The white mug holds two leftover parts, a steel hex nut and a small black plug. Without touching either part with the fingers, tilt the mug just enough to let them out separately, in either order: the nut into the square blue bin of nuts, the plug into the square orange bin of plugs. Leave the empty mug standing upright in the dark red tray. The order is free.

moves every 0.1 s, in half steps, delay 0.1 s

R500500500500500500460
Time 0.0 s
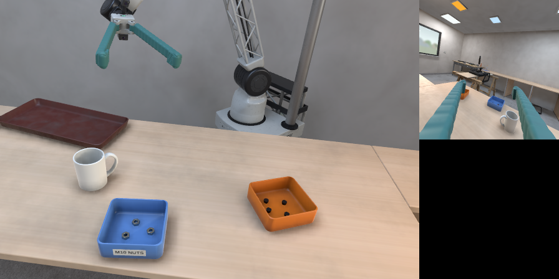C532 R456577465540513409409492459190e503476594

R499504496500500500460
R500510488502500498460
R499518478506508499500
R498524469512518500460
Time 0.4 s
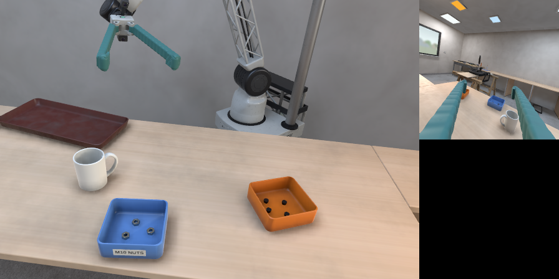C532 R455579463539514409409493460179e502476593

R499526465518528499460
R495530463524536499460
R495532463526540500460
R493536463526544500460
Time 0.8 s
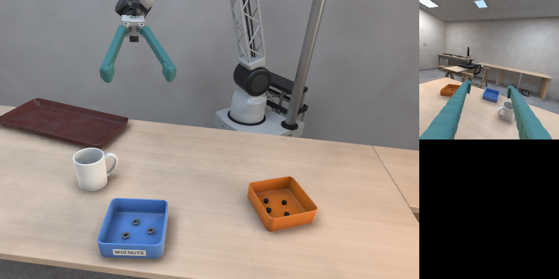C532 R455585455521526406402499478148e516471595

R493536463527544498460
R495534465525540498463
R493532467523536497500
R492532469521536495500
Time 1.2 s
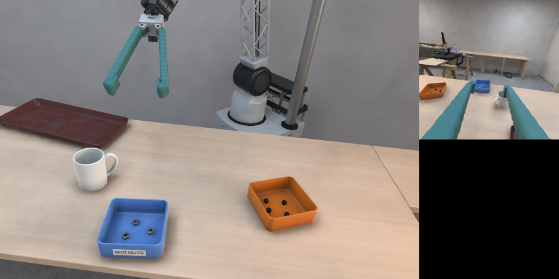C532 R453593447495541409400503507114e537466599

R492530469519534495500
R492532469519534495500
R490532468517534494500
R492532469517534492500
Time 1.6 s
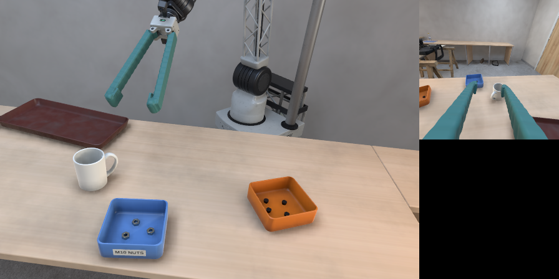C532 R451600440476554419405505531100e546465600

R488534468515536492500
R488534468515538492500
R488538468518540490500
R484538469517542492500
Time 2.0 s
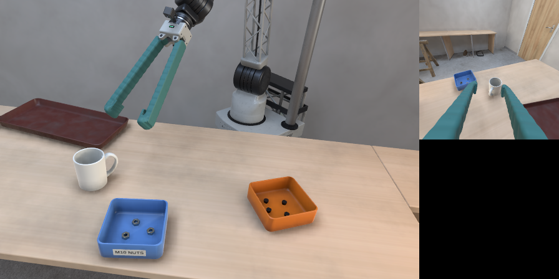C532 R449608433460564435418505557100e548466593

R482538471515540492500
R481530475511536494500
R484528482511532495500
R484526486508524497500
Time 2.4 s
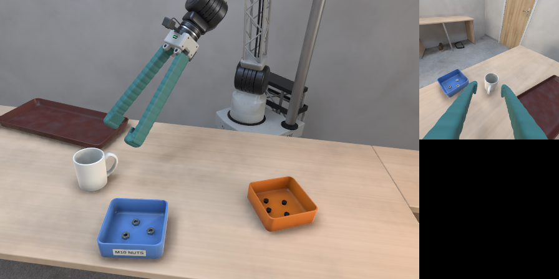C532 R446615427448573456438503578100e544469576

R484526486507518497500
R485518490502510498500
R491514493502504500500
hold
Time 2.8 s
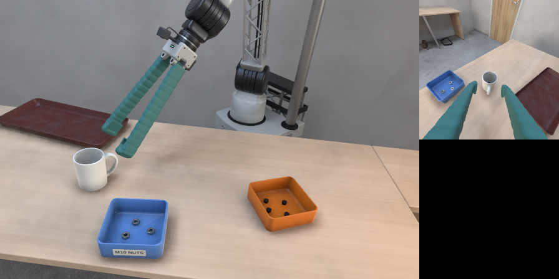C532 R443620425445576466447500585100e542473564

hold
hold
hold
R492508497
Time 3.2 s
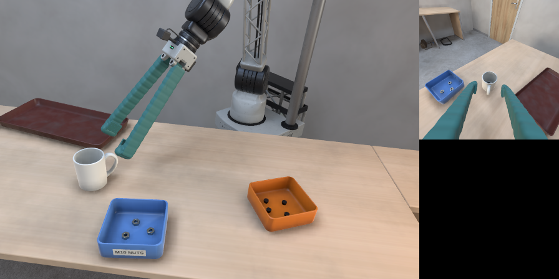C532 R443621424445576466447500585100e541473563

R487518492
R476534484
R465544479
R457556476
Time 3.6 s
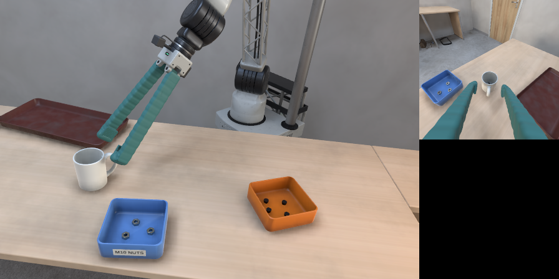C532 R439626422445576466447499585100e539475559

R455558473
R459554476498500502500
R467546479
R474536484
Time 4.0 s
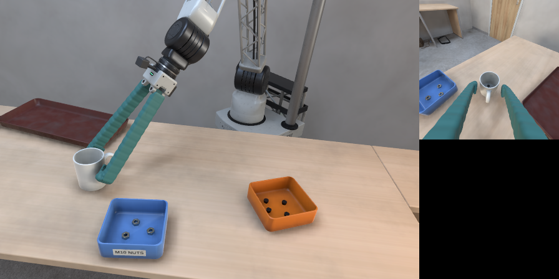C532 R430638416445576466447500585100e531481548

R477528489
R485518492
R493510495
R496504497
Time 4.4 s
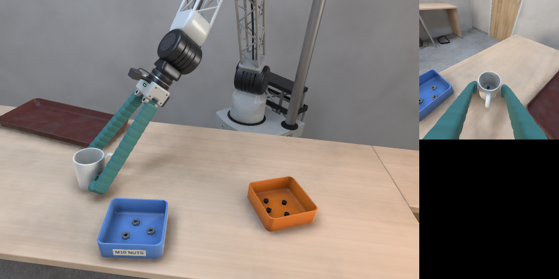C532 R426644414445576466447500585100e527484542

hold
R500498500
R502498500500500500460
R500500500500500500460
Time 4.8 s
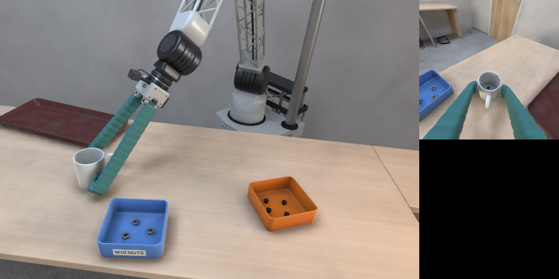C532 R425644414445576465447500585100e527484541

R500500500500500500460
hold
hold
R500500500500500500460
R500500500500500500460
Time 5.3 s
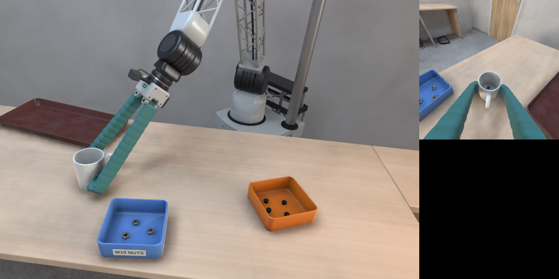C532 R425644414445576466447500585086e527484541

R500500502500500500460
R500500502500500500490
R500500500500500500490
R500500500500500500490
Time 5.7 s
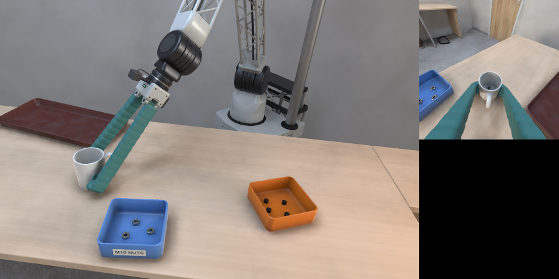C532 R425644414445576465447500585079e527484542

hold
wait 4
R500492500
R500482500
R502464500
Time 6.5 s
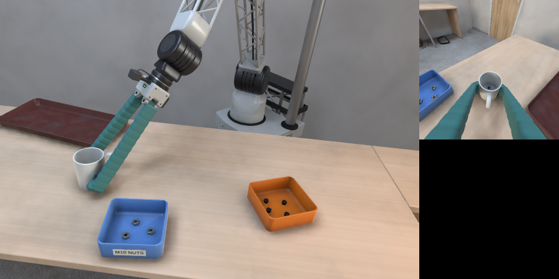C532 R425644414445576466447500585079e527484542

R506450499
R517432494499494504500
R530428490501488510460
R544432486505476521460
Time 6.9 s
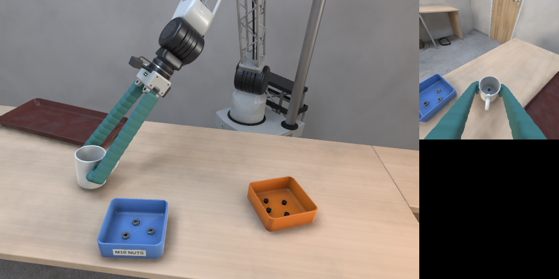C532 R427634413444575465446499584081e530481547

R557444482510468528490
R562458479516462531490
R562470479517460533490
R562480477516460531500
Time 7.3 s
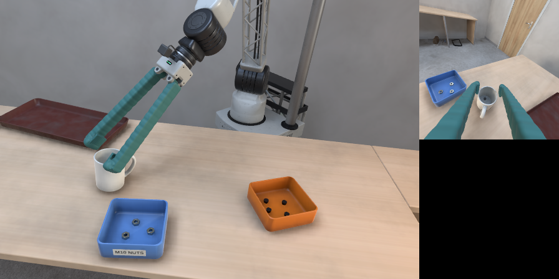C532 R438621409440567457430482569080e539477554

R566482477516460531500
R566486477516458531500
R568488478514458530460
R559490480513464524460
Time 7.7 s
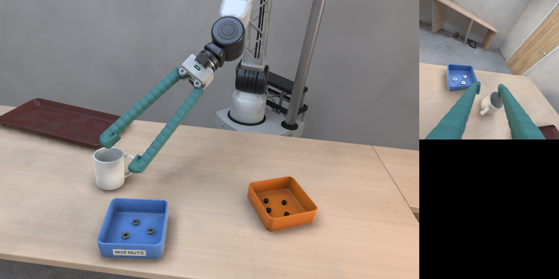C532 R452617404438558447421456543071e545475557

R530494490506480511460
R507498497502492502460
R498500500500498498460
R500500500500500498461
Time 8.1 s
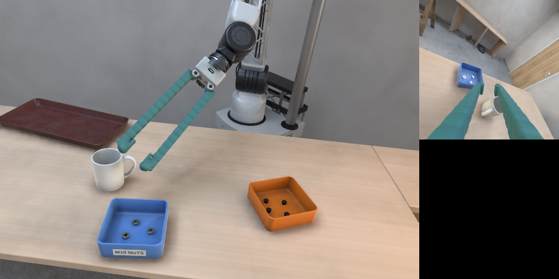C532 R460616402441554440421444527039e547474559

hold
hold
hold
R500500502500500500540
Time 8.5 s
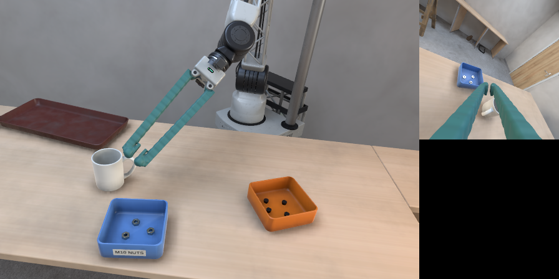C532 R460616402442555440421445527003e547474559

R499500508500502498540
R498498516499506496540
R497498524495512491540
R496500530492520485540
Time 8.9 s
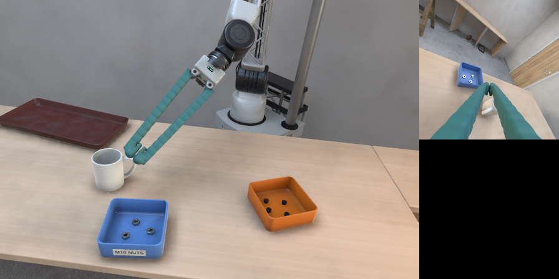C532 R460616403441555441421446528002e547474560

R495500538491528478540
R494500544490532472540
R493500546488536470540
R491502545486538470540
